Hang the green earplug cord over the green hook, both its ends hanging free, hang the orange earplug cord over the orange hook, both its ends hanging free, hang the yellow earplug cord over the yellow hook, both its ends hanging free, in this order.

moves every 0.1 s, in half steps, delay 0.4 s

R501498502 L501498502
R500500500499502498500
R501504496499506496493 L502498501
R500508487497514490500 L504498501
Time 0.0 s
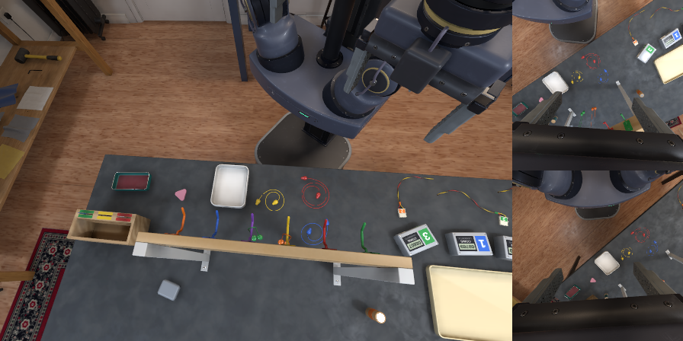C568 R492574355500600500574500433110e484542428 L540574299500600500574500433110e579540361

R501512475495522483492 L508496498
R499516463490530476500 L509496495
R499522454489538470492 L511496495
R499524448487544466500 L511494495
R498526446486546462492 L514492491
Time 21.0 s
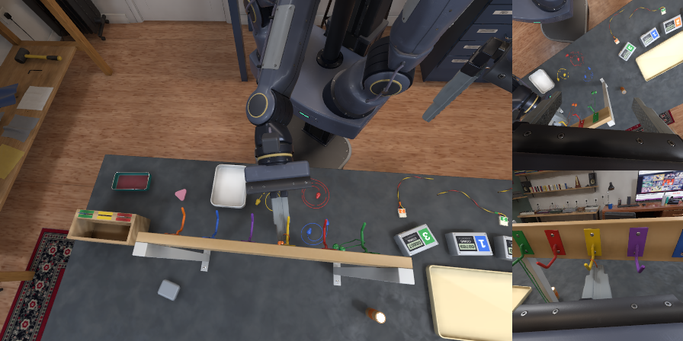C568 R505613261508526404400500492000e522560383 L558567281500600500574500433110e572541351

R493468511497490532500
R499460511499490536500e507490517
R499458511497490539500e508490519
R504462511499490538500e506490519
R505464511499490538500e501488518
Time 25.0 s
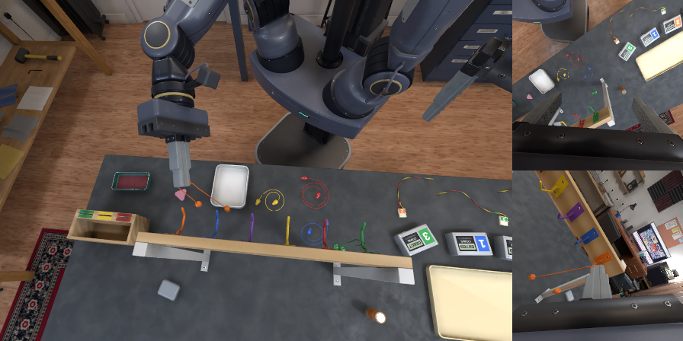C568 R463597281508534406453419466000e507551392 L558567281500600500574500433110e573541351

hold
hold
hold
hold
hold
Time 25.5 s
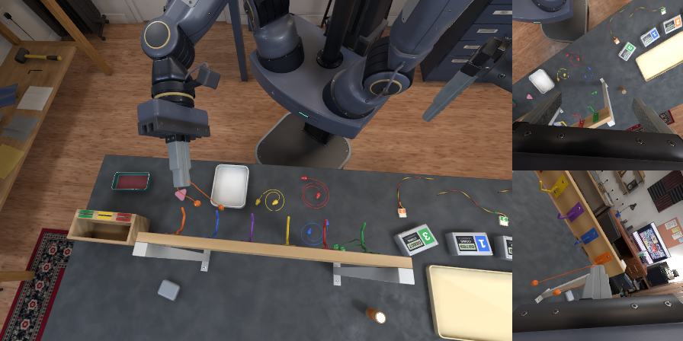C568 R463597281508534406453419466000e507551392 L558567281500600500574500433110e573541351

hold
hold
hold
hold
hold
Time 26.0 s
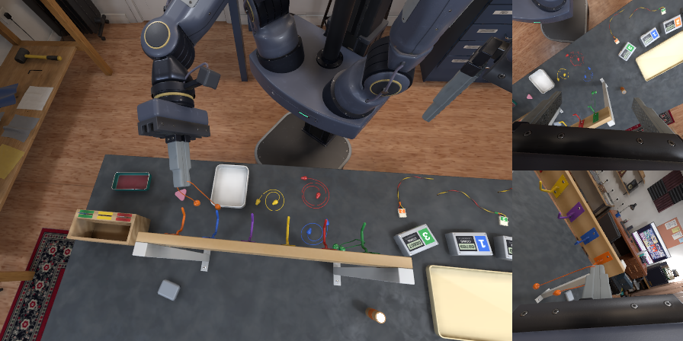C568 R463597281508534406453419466000e507551392 L558567281500600500574500433110e573541351

hold
hold
hold
hold
hold
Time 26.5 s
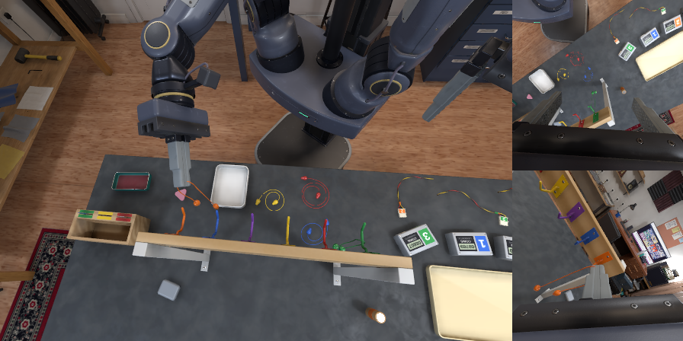C568 R463597281508534406453419466000e507551392 L558567281500600500574500433110e573541351

hold
hold
hold
hold
hold
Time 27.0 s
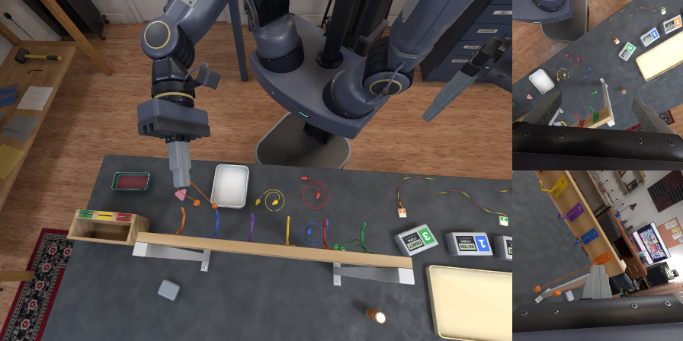C568 R463597281508534406453419466000e507551392 L558567281500600500574500433110e573541351

hold
hold
hold
hold
hold
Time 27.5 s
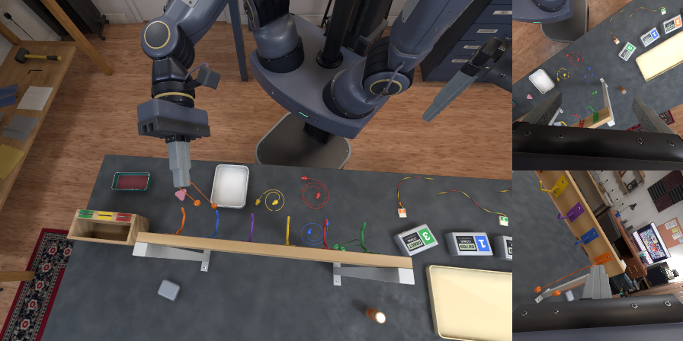C568 R463597281508534406453419466000e507551392 L558567281500600500574500433110e573541351

hold
hold
hold
hold
hold
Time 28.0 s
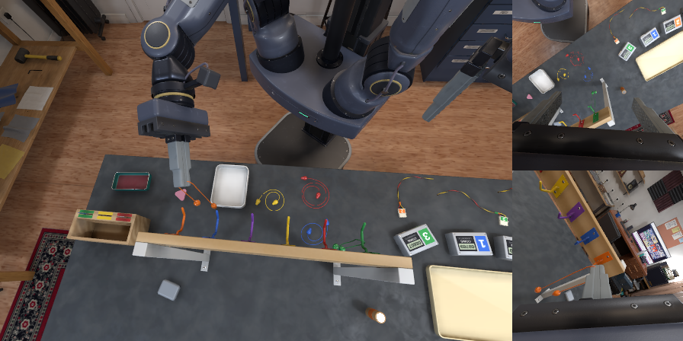C568 R463597281508534406453419466000e507551392 L558567281500600500574500433110e573541351

hold
hold
hold
hold
hold
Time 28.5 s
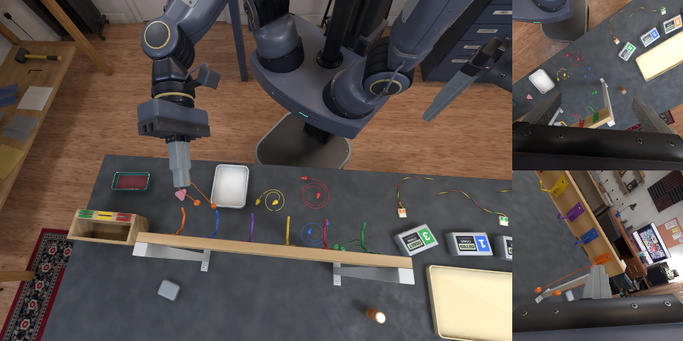C568 R463597281508534406453419466000e507551392 L558567281500600500574500433110e573541351

hold
hold
hold
hold
hold
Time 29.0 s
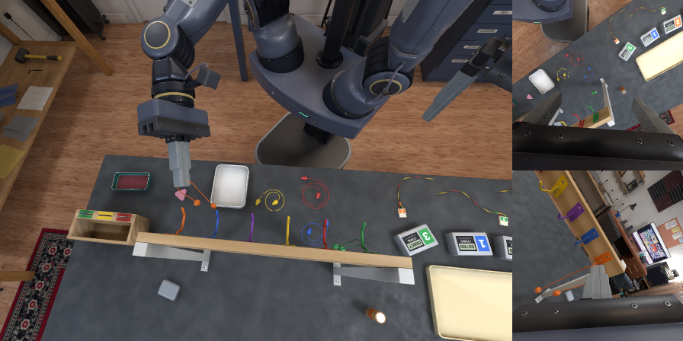C568 R463597281508534406453419466000e507551392 L558567281500600500574500433110e573541351

hold
hold
hold
hold
hold
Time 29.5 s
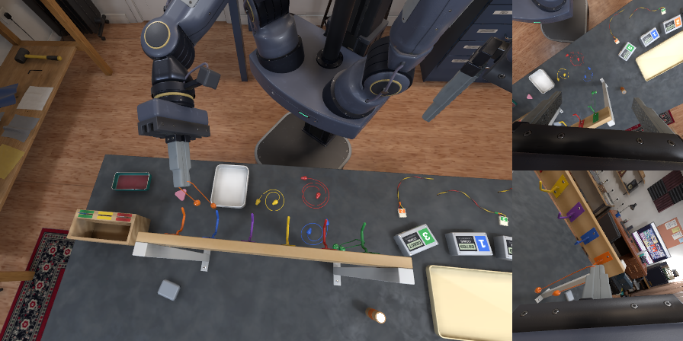C568 R463597281508534406453419466000e507551392 L558567281500600500574500433110e573541351

hold
hold
hold
hold
hold
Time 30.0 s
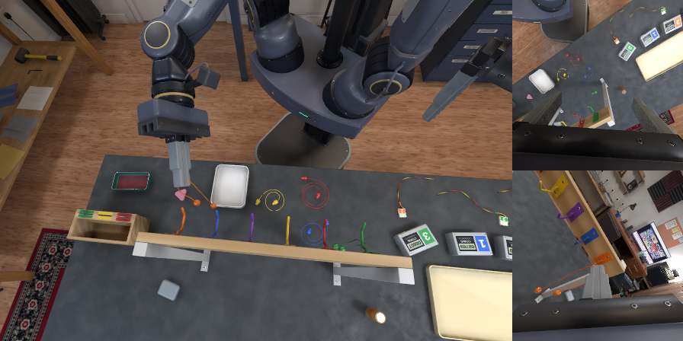C568 R463597281508534406453419466000e507551392 L558567281500600500574500433110e573541351

hold
hold
hold
hold
hold
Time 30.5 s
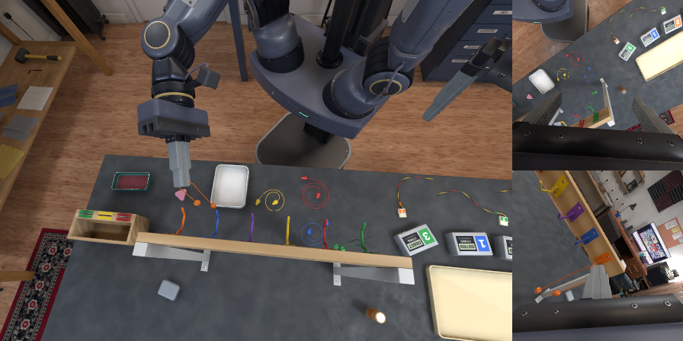C568 R463597281508534406453419466000e507551392 L558567281500600500574500433110e573541351

hold
hold
hold
hold
hold
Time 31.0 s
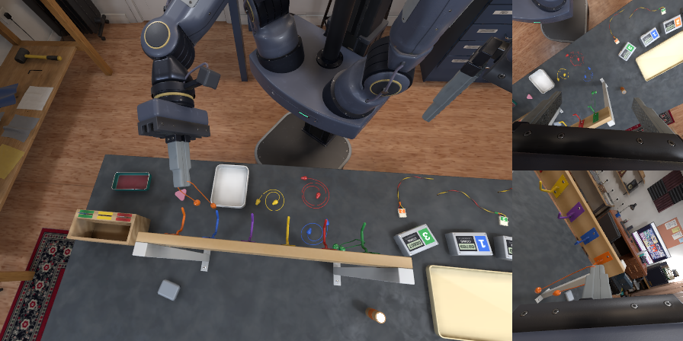C568 R463597281508534406453419466000e507551392 L558567281500600500574500433110e573541351

hold
hold
hold
hold
hold
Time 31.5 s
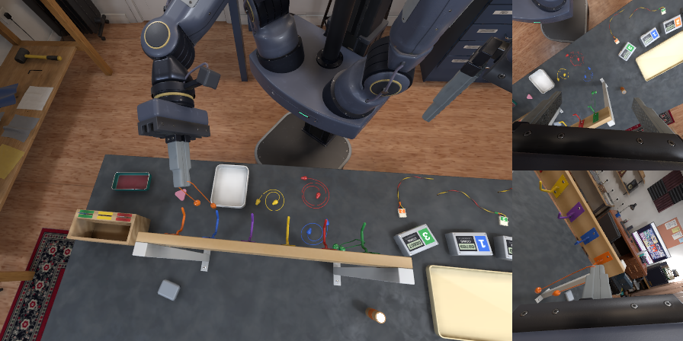C568 R463597281508534406453419466000e507551392 L558567281500600500574500433110e573541351

R500498500
R499498496
R498498488
R499500482
R497500471
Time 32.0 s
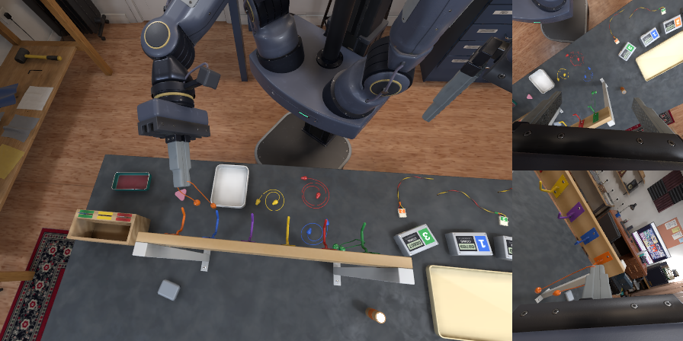C568 R463597281508534406453419466000e507551392 L558567281500600500574500433110e573541351

R498498465
R496498461
R497500463
R496498468
R497498476
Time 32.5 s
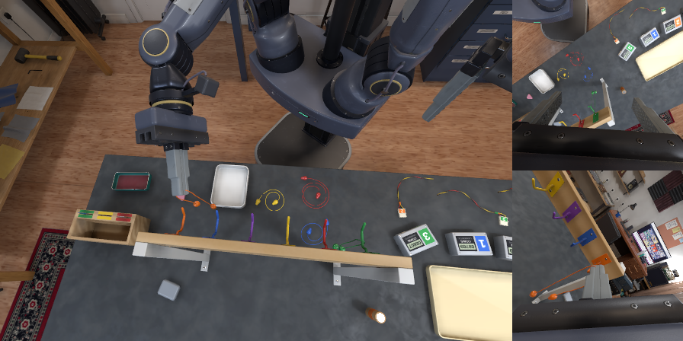C568 R463597276508535407453419466000e506553388 L558567282500600500574500433110e573541351

R491500486499502496500e498516480
R486504494499504490500e493512483
R479508500499506482500
R476512503499508475500
R478518505499510471500
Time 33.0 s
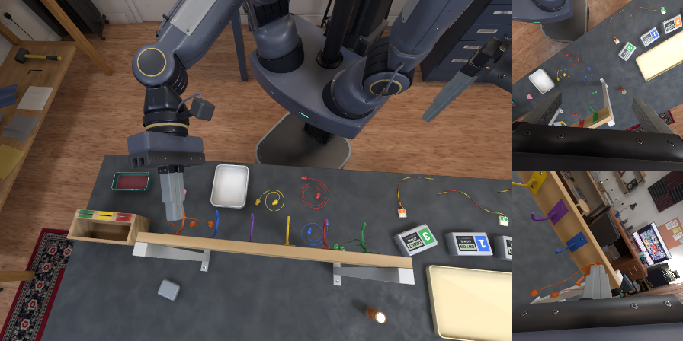C568 R462597267508535407453419466000e504558381 L558567281500600500574500433110e573541351

R485524505498512467500
R493530504498512465500
R497534503499512463500
R501534502499512463500
R503534503499512463500e493510490
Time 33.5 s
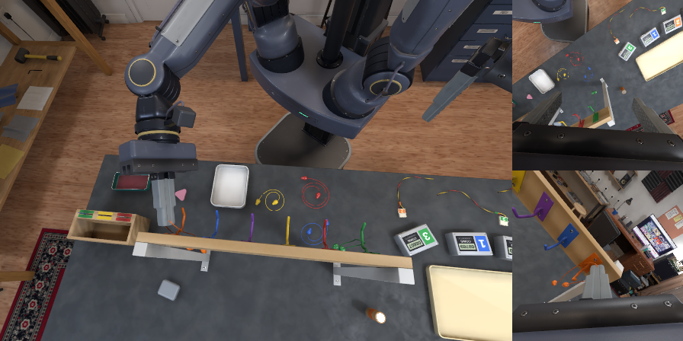C568 R457600265508533406438428470000e501559379 L558567281500600500574500433110e573541351

R506530505500510465500e495508491
R507526504500510465514
R507516502498508473500
R507510502499504484500
R503504503500502492500
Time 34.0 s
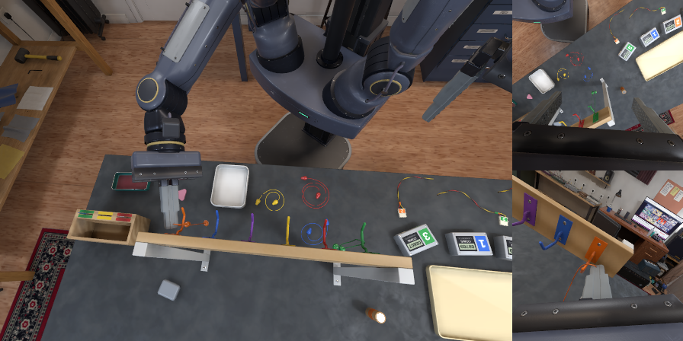C568 R456609265508528404415452479000e497561378 L558567281500600500574500433110e573541351

hold
hold
hold
hold
hold
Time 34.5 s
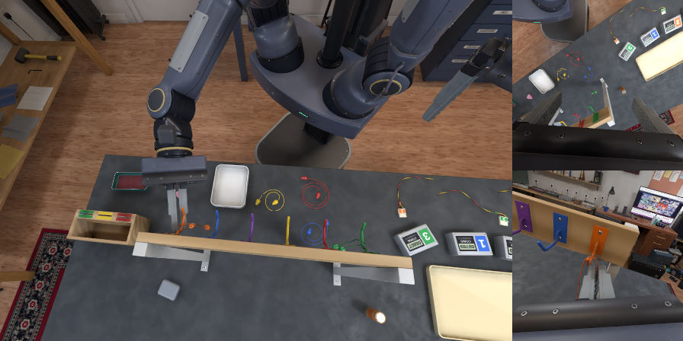C568 R458613265508526404406470484011e496561377 L558567281500600500574500433110e573541351

hold
hold
hold
hold
hold
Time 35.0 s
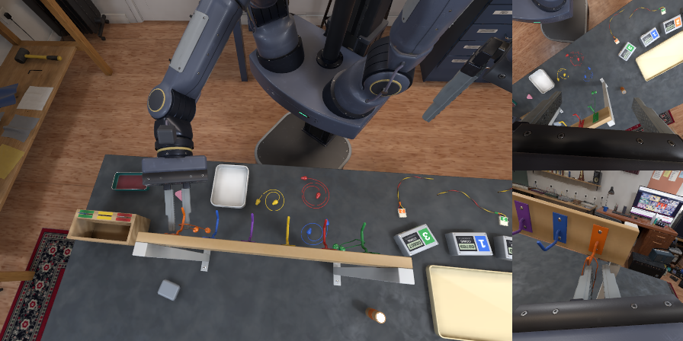C568 R458614265508526404406470484014e496561377 L558567281500600500574500433110e573541351

hold
hold
hold
hold
hold
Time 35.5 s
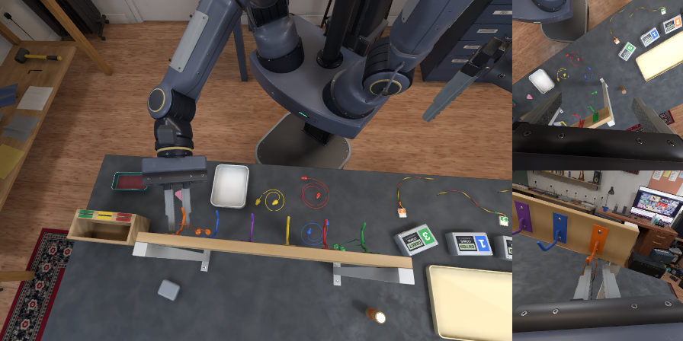C568 R458614265508526404406470484014e496561377 L558567281500600500574500433110e573541351

hold
hold
hold
hold
hold
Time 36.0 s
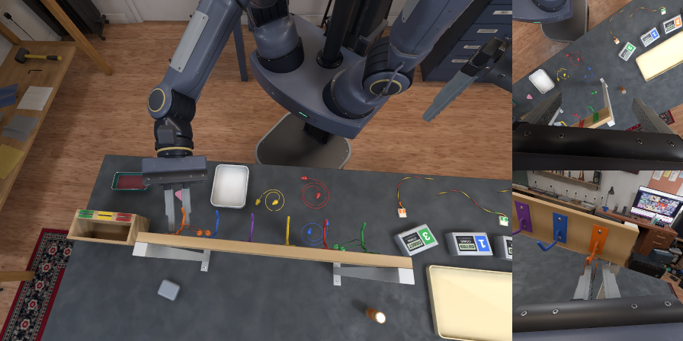C568 R458614265508526404406470484014e496561377 L558567281500600500574500433110e573541351

R499496509
R498496520
R498494534
R497494545
R499496551501498502500
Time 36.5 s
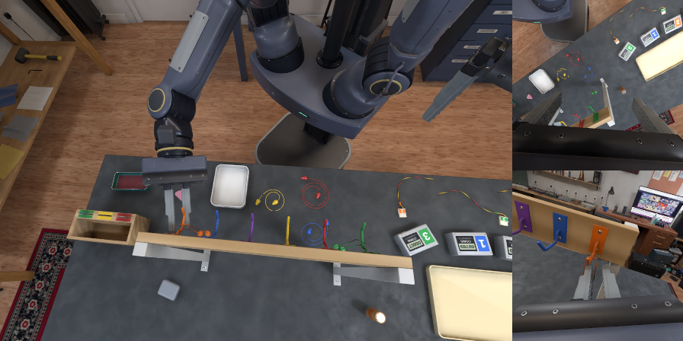C568 R458614265508526404406470484014e496561377 L558567281500600500574500433110e573541351

R501502552504494505500
R507512544507488510500e501488516
R515522535509482516503e501498504
R527536525515472521500e501506491
R534546521516466526504
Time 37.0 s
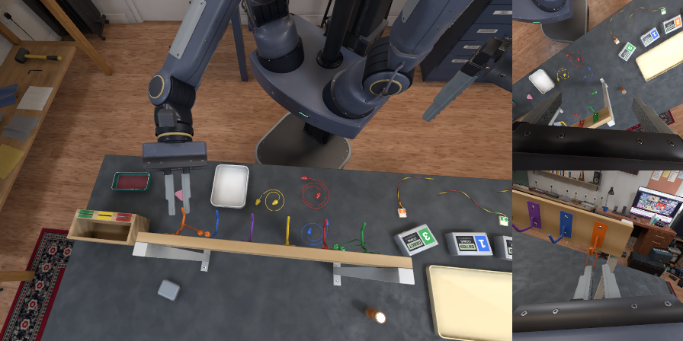C568 R458613274508526404406470484014e496557382 L558567282500600500574500433110e573541351

R539554519520460531500
R544558520521458535500
R544558520523458535500
R544558522521458535503e523522472
R542556522521458533500e527526471
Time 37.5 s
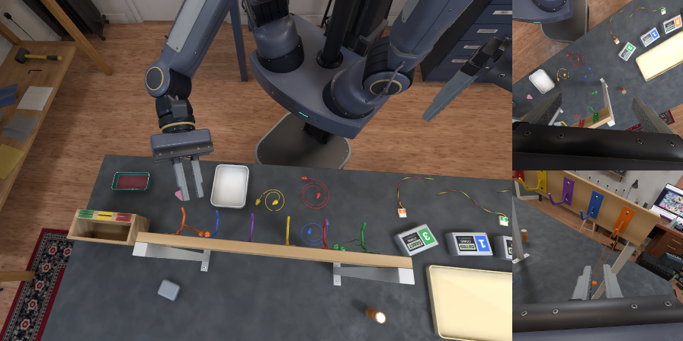C568 R462620282521538410417459463018e496556383 L558567281500600500574500433110e573541351

R544556522521458533500e529526472
R544558520523458533500e531528472
R544558520523458535503e537530472
R542558521521458533500e540532475
R544556522521458533500e545534476
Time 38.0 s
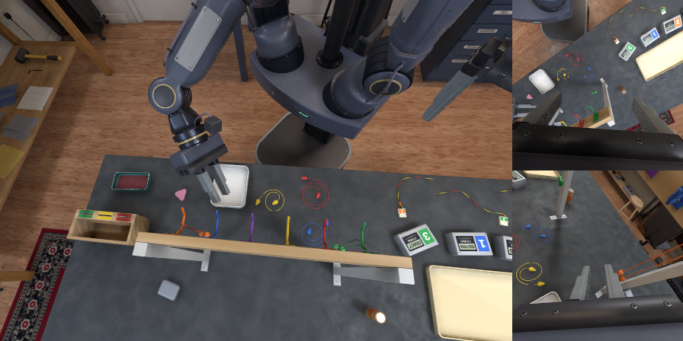C568 R474635286536563431452449429021e500561377 L558567281500600500574500433110e573541351

R542556522521458533500e549536476
R544556522521458535503
R542558521521458535500
R544558520521458535500
R542558521521458533500
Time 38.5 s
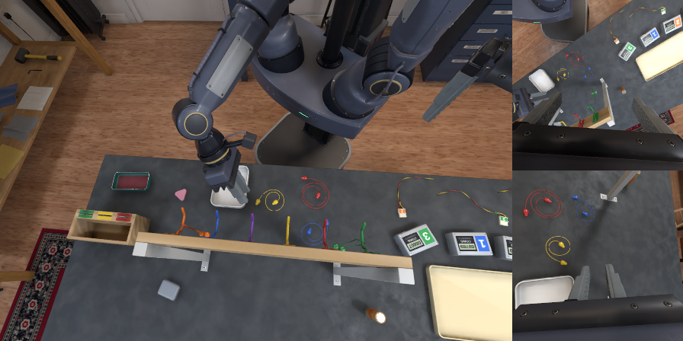C568 R485650291534585459497457410024e510569370 L558567281500600500574500433110e573541351

R542554521520460531503
R535544519516468526500
R527536515513474523500
R517524509509482514500e530532497
R511516507505488509500
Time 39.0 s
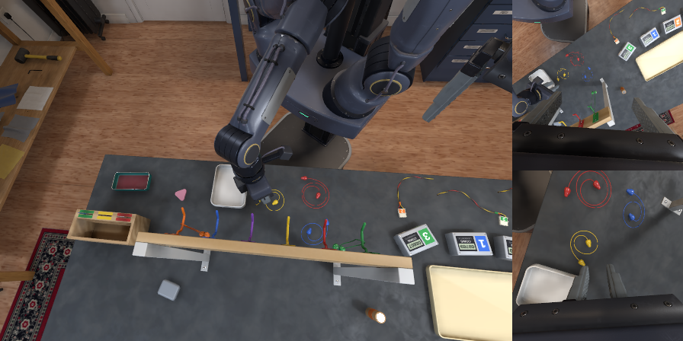C568 R496666295516598487542481411027e524579366 L558567281500600500574500433110e573541351

hold
R501500504501498502500
hold
hold
R501506502500502500500
